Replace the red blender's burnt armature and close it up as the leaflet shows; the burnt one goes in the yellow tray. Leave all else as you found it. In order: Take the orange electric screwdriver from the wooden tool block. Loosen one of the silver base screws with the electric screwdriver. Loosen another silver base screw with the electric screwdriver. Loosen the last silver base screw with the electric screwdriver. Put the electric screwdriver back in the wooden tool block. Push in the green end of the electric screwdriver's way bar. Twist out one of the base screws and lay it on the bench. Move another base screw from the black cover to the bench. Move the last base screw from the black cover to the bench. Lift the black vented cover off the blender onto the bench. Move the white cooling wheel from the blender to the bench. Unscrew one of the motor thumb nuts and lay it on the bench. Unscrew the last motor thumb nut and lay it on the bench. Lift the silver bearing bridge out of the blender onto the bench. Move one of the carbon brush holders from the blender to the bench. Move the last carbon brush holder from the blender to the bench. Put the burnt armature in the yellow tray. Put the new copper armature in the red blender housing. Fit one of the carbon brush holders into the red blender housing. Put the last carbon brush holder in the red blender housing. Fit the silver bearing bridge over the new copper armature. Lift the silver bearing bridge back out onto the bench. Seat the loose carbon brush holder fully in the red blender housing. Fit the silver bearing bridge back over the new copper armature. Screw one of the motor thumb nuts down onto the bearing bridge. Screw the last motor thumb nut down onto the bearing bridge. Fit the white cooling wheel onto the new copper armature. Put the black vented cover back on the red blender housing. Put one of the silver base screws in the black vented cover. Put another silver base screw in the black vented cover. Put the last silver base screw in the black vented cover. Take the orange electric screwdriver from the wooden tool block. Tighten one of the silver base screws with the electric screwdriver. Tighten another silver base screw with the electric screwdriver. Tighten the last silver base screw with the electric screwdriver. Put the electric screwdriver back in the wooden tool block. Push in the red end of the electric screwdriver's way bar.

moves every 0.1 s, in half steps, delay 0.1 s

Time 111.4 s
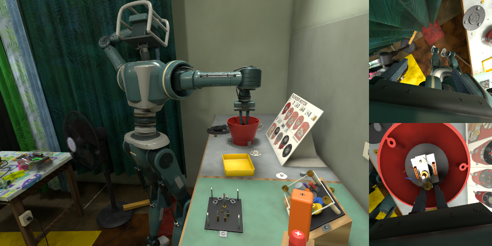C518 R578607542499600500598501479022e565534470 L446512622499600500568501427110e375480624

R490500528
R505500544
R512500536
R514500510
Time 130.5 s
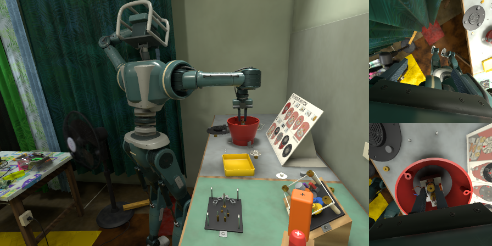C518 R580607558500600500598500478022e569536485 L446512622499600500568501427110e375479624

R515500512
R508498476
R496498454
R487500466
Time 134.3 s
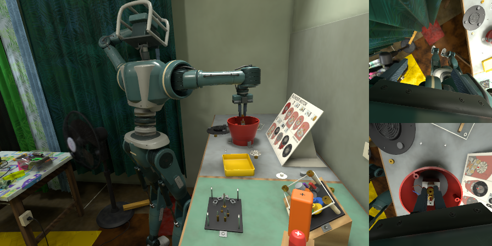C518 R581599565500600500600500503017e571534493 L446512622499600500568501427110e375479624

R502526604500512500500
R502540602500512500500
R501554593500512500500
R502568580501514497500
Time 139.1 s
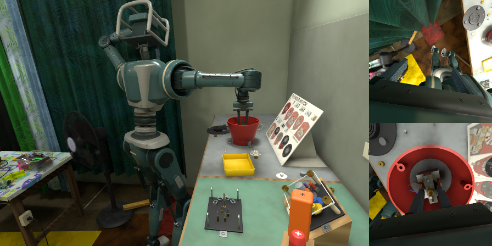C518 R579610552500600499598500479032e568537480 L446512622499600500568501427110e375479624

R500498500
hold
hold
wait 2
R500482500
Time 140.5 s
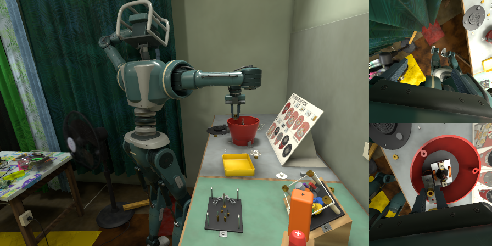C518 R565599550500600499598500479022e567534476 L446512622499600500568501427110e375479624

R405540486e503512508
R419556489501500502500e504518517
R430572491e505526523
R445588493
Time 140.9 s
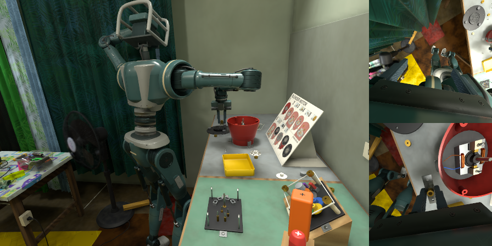C518 R546607548500600500598500479022e567537478 L446512622499600500568501427110e375479624

R461594495
R476594497
R484588498
R493570500
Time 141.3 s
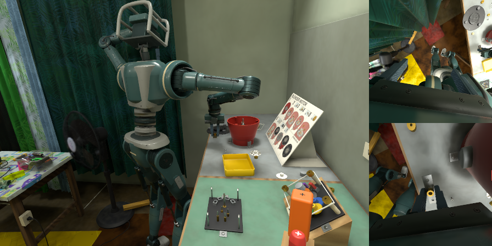C518 R537626546500600499598500479022e568546483 L446512622499600500568501427110e375480624

R497552499500502500500
R500536500
R500526500
R500512500
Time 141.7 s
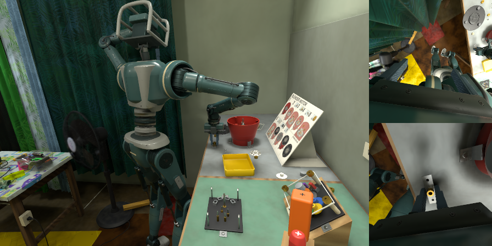C518 R536638546500600499598500478022e567552486 L446512622499600500568501427110e375480624

hold
hold
hold
R500500500500500500500
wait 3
R500500500500500500510
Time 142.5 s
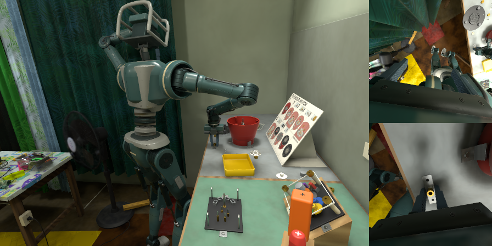C518 R536640546500600499598500478022e567553486 L446512622499600500568501427110e375480624

hold
hold
hold
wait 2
R500478500
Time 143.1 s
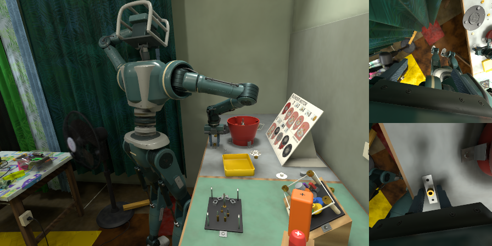C518 R536640546500600499598500478032e567553486 L446512622499600500568501427110e375480624

R500452500501500502500
R506422501
R512404499
R521394498
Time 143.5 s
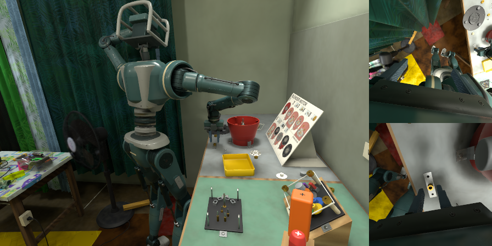C518 R536631546500600500597500478032e568549484 L446512622499600500568501427110e375480624

R532396498499498498492
R554404498
R571416499e492456467
R590438498
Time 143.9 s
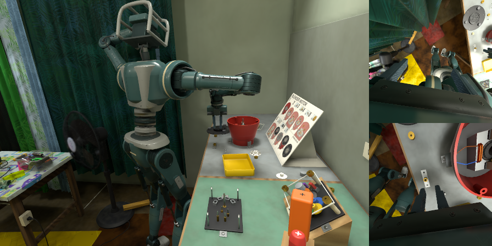C518 R543609546500600500598500479024e567540476 L446512622499600500568501427110e375480624

R603458499
R610476499
R607488499
R590510498
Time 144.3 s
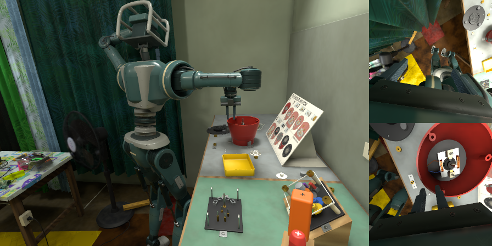C518 R563599546500600500598500479024e565535471 L446512622499600500568501427110e375480624

R565530500
R534544501
R512550499
R500552500
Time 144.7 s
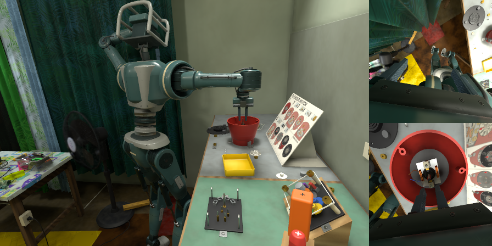C518 R578604545500600500598500478024e566536473 L446512622499600500568501427110e375480624

R498548501
R500530500
hold
R500500500
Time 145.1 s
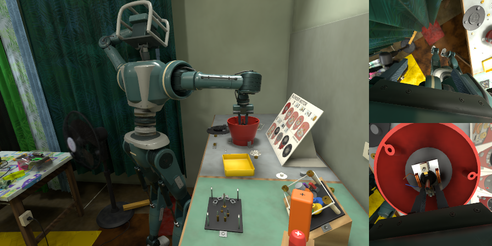C518 R578613545500600500598500479024e566539474 L446512622499600500568501427110e375480624

R500498500500500500487
hold
hold
hold
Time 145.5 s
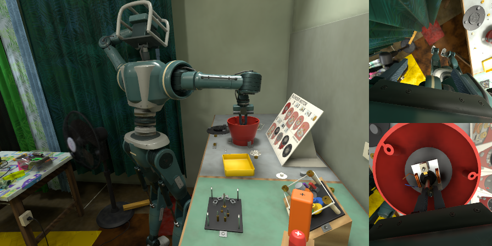C518 R578613545500600500598500479014e566539474 L446512622499600500568501427110e375480624

hold
hold
R500482500
R500462500
R499446498500502500500e498478489
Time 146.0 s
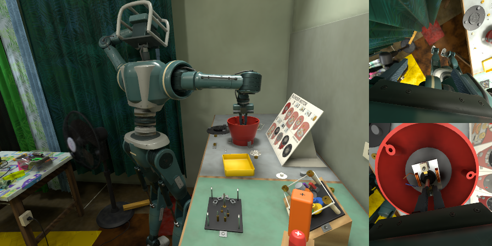C518 R578610545500600500598500479014e566539474 L446512622499600500568501427110e375480624

R494446492500508500500
R480454463500524500500
R464466431500540500500
R452484409501550502500
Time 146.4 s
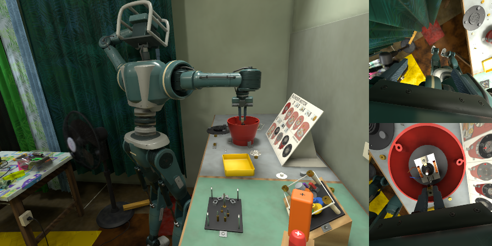C518 R575600540500600500594500467014e564535469 L446512622499600500568501427110e375480624

R450504406499552503500
R454538415498552501500
R464568431498552501500
R474590450500552500500
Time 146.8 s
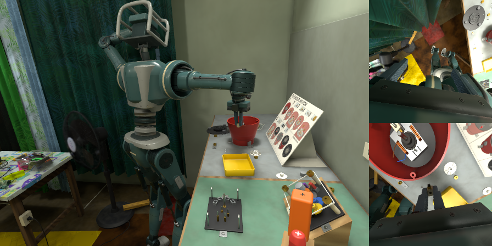C518 R565604522500600500576500435014e553535451 L446512622499600500568501427110e375480624

R482600466500552500500
R490604481500552500500
R493600490500548500500
R496580498500538500500
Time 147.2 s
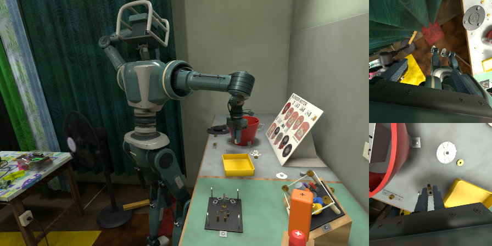C518 R562625515500600500546500411014e550536448 L446512622499600500568501427110e375480624

R499560498500528500500
R500540500502516499500
R500528500
R500516500500502500500
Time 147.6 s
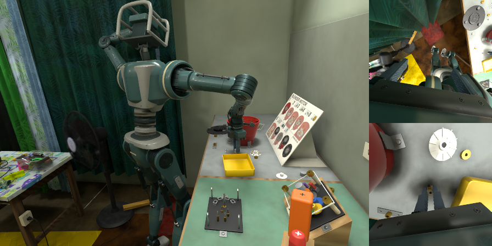C518 R561637515500600500530500405014e554539453 L446512622499600500568501427110e375480624

hold
hold
hold
R500500500
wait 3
R500500500500500500510
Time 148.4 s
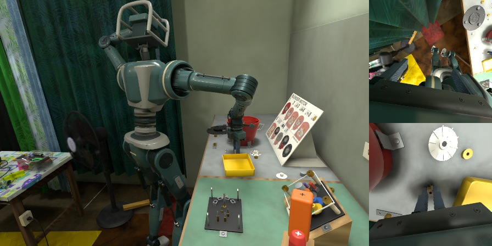C518 R561638515500600500530500405014e555540454 L446512622499600500568501427110e375480624

hold
hold
hold
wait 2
R500480500500496500500
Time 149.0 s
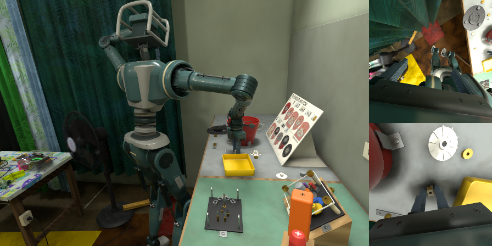C518 R561638515500600500530500405024e555540454 L446512622499600500568501427110e375480624

R500456500500492500500
R502434503500480500500
R504420507500470500500
R506414513500464500500
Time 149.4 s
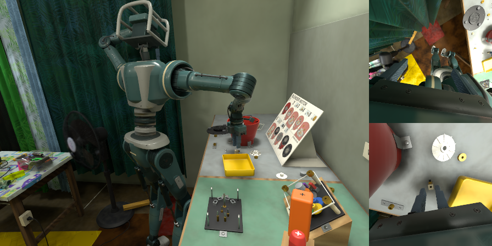C518 R562627516500600500539500408024e552538451 L446512622499600500568501427110e375480624

R508416519500462500500
R513420530500462500500
R518426541498462501500
R524436554498462501500
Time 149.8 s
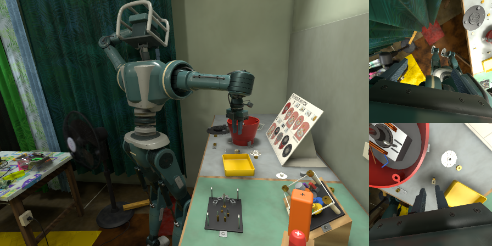C518 R564610521500600501563500422024e550535448 L446512622499600500568501427110e375480624

R528448561500464500500
R532460570500464500500
R535472578500464500500e547498572
R534484581500462500500
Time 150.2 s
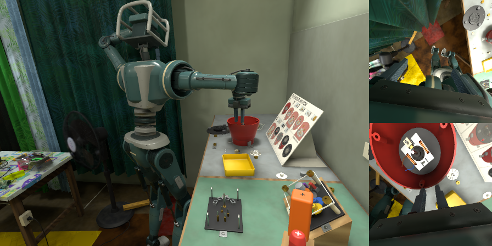C518 R570599534500600500581500441024e558536458 L446512622499600500568501427110e375480624

R535490582500462500500
R534498581500464500500
R536504579500464500500
R527518563500470500500
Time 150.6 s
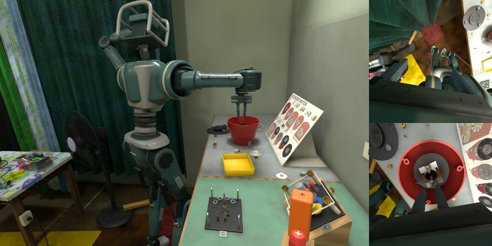C518 R577598551499600500594501466024e567536475 L446512622499600500568501427110e375479624

R519534543502478499500
R510546522502488499500
R504548507
R500548500
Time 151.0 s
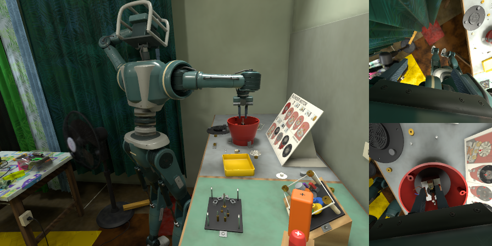C518 R581605559499600500598501479024e569539486 L446512622499600500568501427110e375479624

R499546498
R499530498
hold
hold
